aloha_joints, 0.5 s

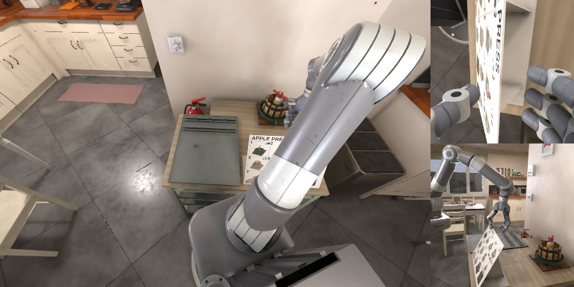R joints 61 27 14 98 -35 80 -42, 357 -402 305, -19 9 -98, 90 -39 -21, 54, tips 0 -40 176, 30 38 178, 0 38 178, -30 38 178. Torso joints 829. Base. Camera 8 131 908, 55 -20 -81, -34 -94 0
[1.070, 0.465, 0.241, 1.717, -0.605, 1.393, -0.731, 0.35, 0.000, -0.040, 0.176, 0.030, 0.038, 0.178, 0.000, 0.038, 0.178, -0.030, 0.038, 0.178, 0.829, 0.000, 0.000, 0.000]

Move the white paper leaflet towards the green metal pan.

[1.070, 0.472, 0.236, 1.753, -0.598, 1.347, -0.710, 0.31, 0.000, -0.036, 0.176, 0.030, 0.035, 0.178, 0.000, 0.035, 0.178, -0.030, 0.036, 0.178, 0.829, 0.000, 0.000, 0.000]
